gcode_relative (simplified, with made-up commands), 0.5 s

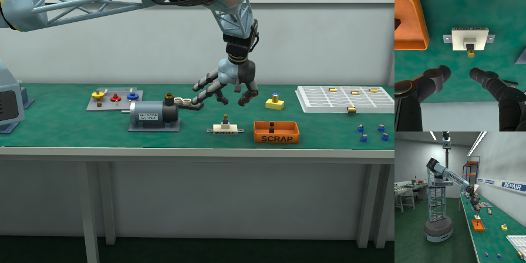R 863 169 116, 19 38 -91, -84 54 5, 30, tips 0 -28 176, 30 124 157, 0 25 178, -30 124 157. Base. Camera 27 -1075 681, 45 79 -41, 87 -49 -1

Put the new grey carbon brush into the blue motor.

G91 G1 X-14.4 Y14.9 Z-4.4 A-0.1 B0.1 C1.5 S30.1
